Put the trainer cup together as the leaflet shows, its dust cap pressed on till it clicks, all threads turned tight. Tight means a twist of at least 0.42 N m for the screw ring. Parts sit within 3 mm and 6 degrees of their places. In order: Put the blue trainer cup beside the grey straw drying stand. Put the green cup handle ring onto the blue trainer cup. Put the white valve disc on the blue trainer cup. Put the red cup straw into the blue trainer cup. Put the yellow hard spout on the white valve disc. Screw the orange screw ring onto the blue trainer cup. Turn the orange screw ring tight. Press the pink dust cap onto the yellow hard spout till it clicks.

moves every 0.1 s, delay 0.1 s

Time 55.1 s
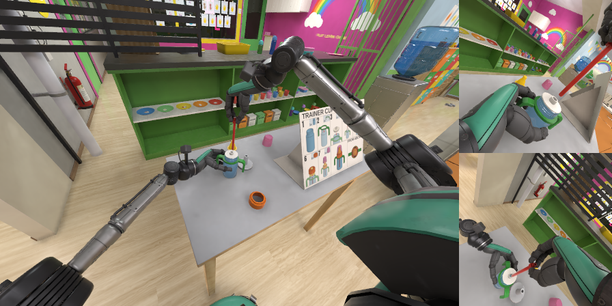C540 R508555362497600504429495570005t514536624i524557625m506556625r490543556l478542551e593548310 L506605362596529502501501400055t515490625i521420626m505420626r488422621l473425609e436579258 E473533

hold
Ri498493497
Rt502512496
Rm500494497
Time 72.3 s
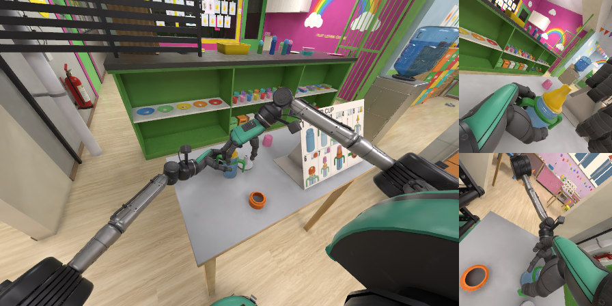C540 R515585346498600503405499470072t515503625i524590626m507590625r490540565l478539559e600555302 L506605362596529502501501400055t515490624i521420625m504420626r488422622l473425609e436579258 E473533

R521524477499480499500
R522526478498480499500
R523526479498480499500
R522525482499481499500
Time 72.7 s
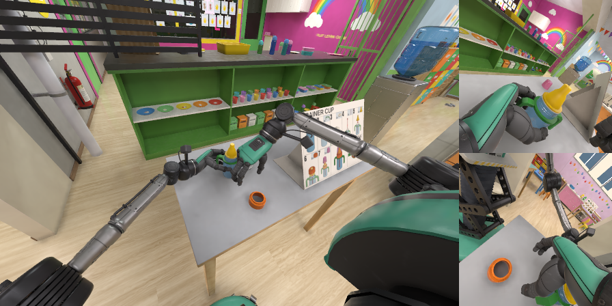C540 R523595336499600501417500444073t515502625i524591626m507591625r490540566l479539560e604553298 L506605362596529502501501400055t515490624i521420625m504420625r488422622l473425609e436579258 E473533

R520521485499484499500
R515516490499489499500
R510510494500493500500
R504504497500496500500
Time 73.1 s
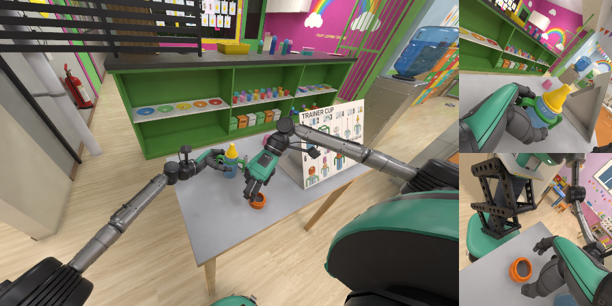C540 R531604330500600500431500427073t515502625i524591626m507591625r490540566l479539560e607552296 L506605362596529502501501400055t515490624i521420625m504420625r488422622l473425609e436579258 E473533

R501501499
hold
hold
hold
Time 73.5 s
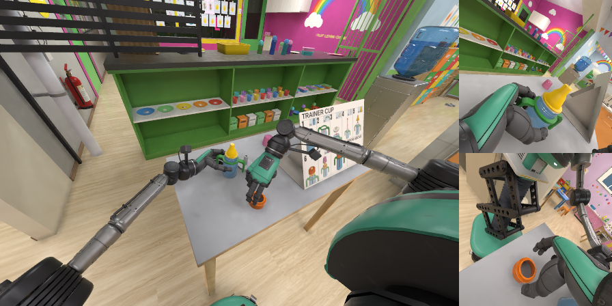C540 R532605330500600500434500425073t515502625i524591626m507591625r490540566l479539560e607551295 L506605362596529502501501400055t515490624i521420625m504420625r488422622l473425609e436579258 E473533

R500502500 Lt499478497i500512498m501507498r500502500
R500505500 Lt500469495i500516498m501509498r500504500
R500510500 Lt500468494i500517498
R499514500 Lt500467494m500510498l500501500
R499518500500500499500 Li499518497
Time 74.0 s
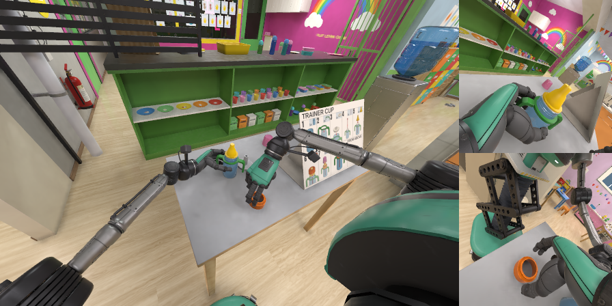C540 R532608330500600500434500425073t515502625i524591626m507591625r490540566l479539560e607552295 L506605362596529502501501400053t515489624i522421626m504421625r488422622l473425609e436579258 E473533

R500518500t500501500i500498500m500497500
R501514500t500506500i500492500m500492500
R500509500t500510500i500489500m500488500
Rt500510500i500489500m500488500
